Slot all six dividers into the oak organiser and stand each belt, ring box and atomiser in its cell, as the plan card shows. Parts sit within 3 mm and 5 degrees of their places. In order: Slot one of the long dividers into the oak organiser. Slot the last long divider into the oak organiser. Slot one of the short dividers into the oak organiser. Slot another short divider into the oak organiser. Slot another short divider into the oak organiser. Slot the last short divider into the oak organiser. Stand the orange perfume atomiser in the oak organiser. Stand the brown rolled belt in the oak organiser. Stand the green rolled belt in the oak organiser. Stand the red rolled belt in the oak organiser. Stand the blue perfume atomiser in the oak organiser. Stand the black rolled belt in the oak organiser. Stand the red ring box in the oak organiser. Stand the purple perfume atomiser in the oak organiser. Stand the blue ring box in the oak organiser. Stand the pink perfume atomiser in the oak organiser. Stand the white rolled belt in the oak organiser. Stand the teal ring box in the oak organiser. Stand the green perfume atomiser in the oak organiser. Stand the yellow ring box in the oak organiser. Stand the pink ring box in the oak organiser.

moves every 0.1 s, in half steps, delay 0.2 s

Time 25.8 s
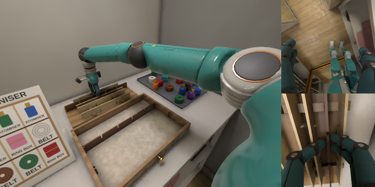C535 R431607401497600503439496579010t500485645i512513646m488513647e498537364 L463564179500600501484499599126t500575645i512426647m488426647e520508131

hold
Rt500504500i500495500m500495500
Rt500501500i500499500m500499500
Rt500510495i500493497m500492496
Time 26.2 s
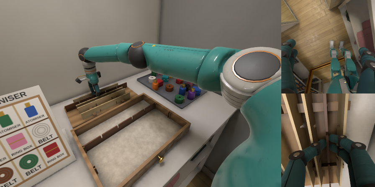C535 R431607401497600503439496579003t500488646i512509647m488508647e498537364 L463564179500600501484499599126t500575645i512426647m488426647e520508131

Rt500519490i500487493m500485492
Rt500525485i500482490m500481489
Rt500524486m500481490
hold
